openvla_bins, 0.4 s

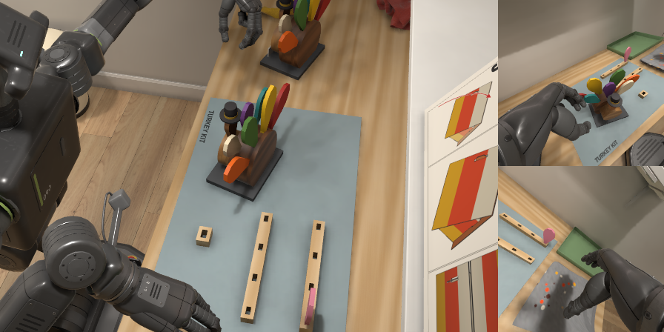R -111 231 814, -1 62 78, 98 15 -11, 96, tips 15 -12 123, 21 106 124, 4 106 125, -13 107 122, -28 104 102. L -31 -287 1227, -21 85 48, -91 -35 24, 30, tips 15 -24 124, 23 -69 126, 6 -69 126, -10 -40 66, -21 -39 60. Base. Camera 1073, 0 -62 -78

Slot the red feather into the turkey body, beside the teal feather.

127 128 128 128 128 128 255 128 128 128 128 128 128 128 128 128 128 128 128 128 128 128 81 111 125 145 136 121 79 128 128 128 128 128 128 128 128 128 128 128 128 128 128 128 128 128 128
